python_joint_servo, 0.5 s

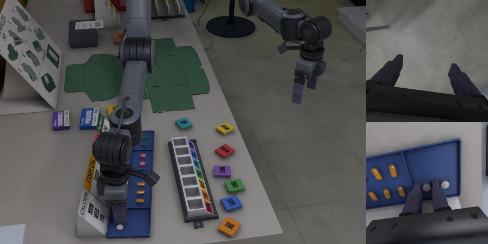R joints 14 18 53 65 14 -88 73, 326 -679 817, 0 0 -100, 63 -78 0, 23. L joints 22 -10 -34 78 21 -102 15, 492 -17 905, 0 0 -100, 0 100 0, 94. Torso joints 525. Base. Camera 925 -1210 1669, -49 64 -59, 80 61 0
right.servo_j([0.245, 0.320, 0.918, 1.139, 0.238, -1.540, 1.270])
right.gripper.move(0.023)
left.servo_j([0.387, -0.178, -0.600, 1.353, 0.372, -1.785, 0.254])
left.gripper.move(0.094)
torso.move(0.525)
base.move(0.000, 0.000, 0.000)

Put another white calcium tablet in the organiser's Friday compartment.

right.servo_j([0.212, 0.297, 0.897, 1.263, 0.260, -1.628, 1.273])
right.gripper.move(0.013)
left.servo_j([0.386, -0.178, -0.600, 1.354, 0.372, -1.785, 0.254])
